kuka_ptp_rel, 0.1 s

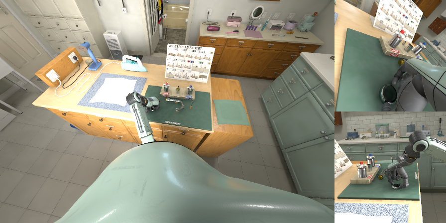R joints -12 19 97 -36 -102 62, 636 6 20, 0 0 -100, 48 -88 0, 33, tips 21 20 133, 21 92 135, 8 52 89, -13 48 80. Torso joints 654. Camera 100 -13 762, 55 -10 -83, -18 -98 0

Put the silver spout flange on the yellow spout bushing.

PTP_REL {A1 0.01, A2 -0.08, A3 -0.39, A4 0.06, A5 0.37, A6 0.25}
GRIP(32.6)
